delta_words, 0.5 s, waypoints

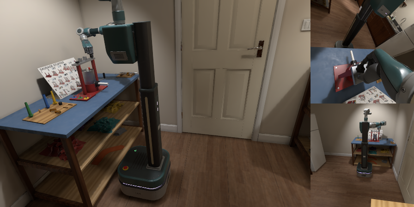R -589 288 1675, 0 100 0, 55 -1 -83, 13, tips 15 27 125, 15 66 126, 6 44 74, -10 41 66, -21 39 59. Base. Camera 1349, -3 43 90, 100 7 0

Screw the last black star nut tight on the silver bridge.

R right 1 away 1 cw 54 close 13t502522493i503479493m500500495r500500496l501501495 B500500500
